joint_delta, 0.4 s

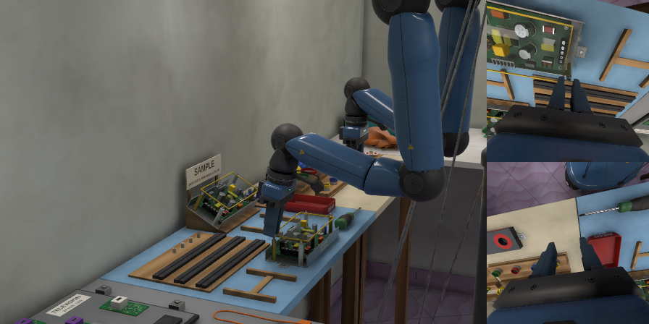R joints 17 -6 120 0 -114 -22, 370 -305 119, 0 0 -100, -8 100 0, 45. L joints -3 -16 120 -1 -95 8, 374 204 78, 17 1 -98, -9 100 0, 16. Torso joints 750. Base. Camera -392 1637 650, 49 -84 -24, -86 -50 -1

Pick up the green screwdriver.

R470482507500510648500 L480529525494439517540 B500500500
